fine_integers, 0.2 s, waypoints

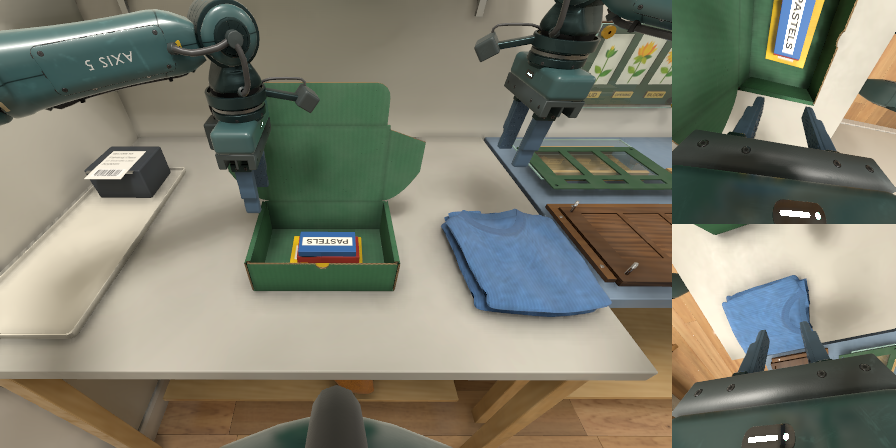R 536 -271 205, 1 2 -100, 100 -1 1, 44. L 490 119 159, 1 0 -100, -100 1 -1, 54. Base. Head 0 42. Camera 113 0 434, 74 0 -67, 0 -100 0
53583,-27053,20528,-22235,-22113,-327,4419,49041,11932,15911,-22113,22233,-36,5362,0,0,0,12,7340

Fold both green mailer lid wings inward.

54426,-22147,22654,-22256,-22124,-331,4419,50114,15118,19854,-22206,22289,20,5063,-49,19,2,10,7336
